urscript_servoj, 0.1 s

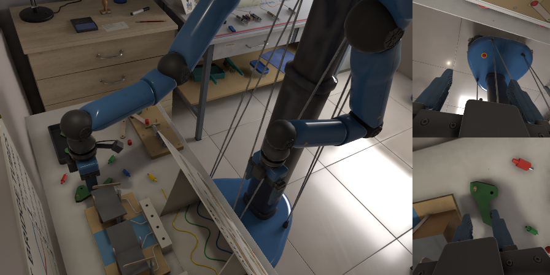R joints -13 38 54 0 -93 21, 638 -85 61, 0 0 -100, -13 -99 0, 34. L joints -10 -34 139 0 -105 10, 222 190 70, 0 0 -100, 0 -100 0, 94. Torso joints 725. Base. Camera 750 521 838, -46 -54 -71, -82 57 10
servoj([-0.2307, 0.6674, 0.9508, -0.0013, -1.6153, 0.3609]) # right
rq_move(163) # right
servoj([-0.1801, -0.5922, 2.4253, -0.0001, -1.8332, 0.1801]) # left
rq_move(0) # left
set_torso([0.725])
set_base([0.000, 0.000, 0.0000])

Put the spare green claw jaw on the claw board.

servoj([-0.2264, 0.6603, 0.9318, -0.0006, -1.5889, 0.3555]) # right
servoj([-0.1821, -0.5919, 2.4253, -0.0003, -1.8338, 0.1820]) # left
